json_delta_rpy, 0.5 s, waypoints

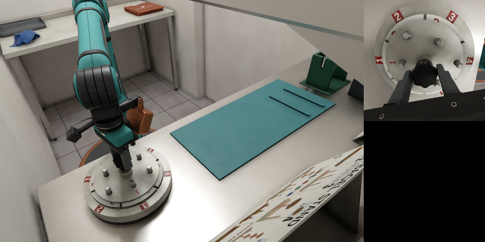R 506 -183 111, 0 0 -100, -99 -11 0, 46. Camera 982 -316 583, -64 46 -61, 63 77 -7

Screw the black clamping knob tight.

{"arm": {"position": {"x": 0.0, "y": 0.2, "z": 0.2}, "rotation": {"roll": -0.1, "pitch": 0.0, "yaw": -70.7}, "grip": 0.33}}
